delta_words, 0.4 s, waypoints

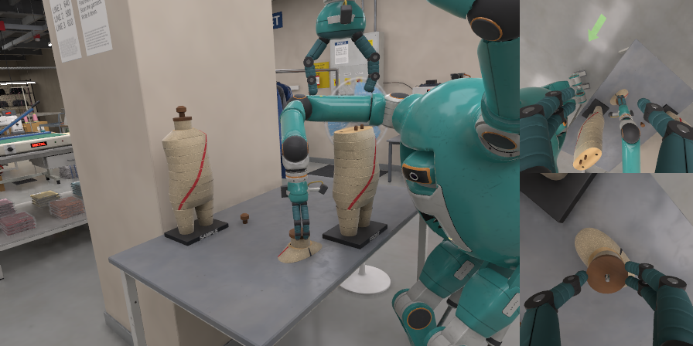R 86 406 923, 1 100 -1, 2 -1 -100, 52, tips 0 -35 145, 12 34 147, -12 34 146. L 157 11 695, 0 100 0, -99 0 14, 89, tips 0 54 146, 12 -52 147, -12 -53 147. Base. Camera 1195, -2 24 97, 100 7 0

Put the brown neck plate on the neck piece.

R left 4 up 16 away 5 tipaway 0 open 19t500490500i500510500m500509500 L right 0 close 1t500501500i500500500m500500500 B500500500
